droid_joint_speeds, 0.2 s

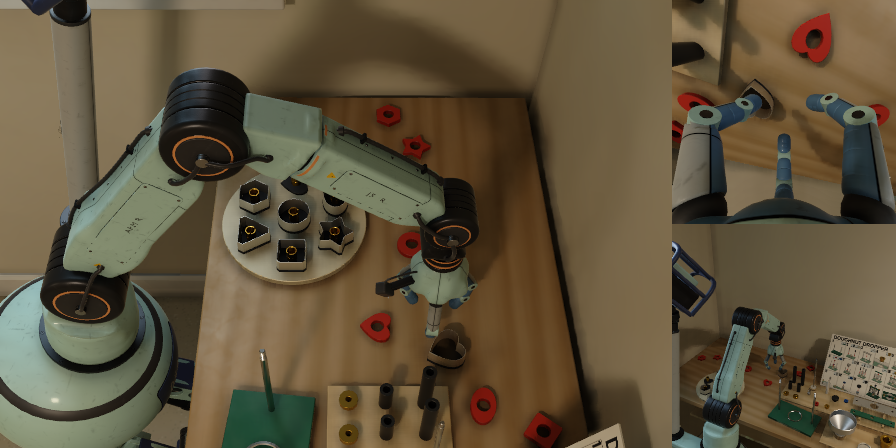R joints -1 17 97 0 54 -82, 479 6 874, 0 0 -100, 14 99 0, 58, tips 0 -37 147, 32 19 147, -32 19 146. Torso joints 143. Base. Camera 334 -651 1987, -1 60 -80, 100 1 0

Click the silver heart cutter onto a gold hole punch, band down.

[0.24, 0.27, -0.30, 0.05, 0.02, -0.17, 0.59, 0.000, 0.000, 0.000, 0.000, 0.000, 0.000, 0.000, 0.000, 0.000, 0.000, 0.000, 0.000, 0.00]
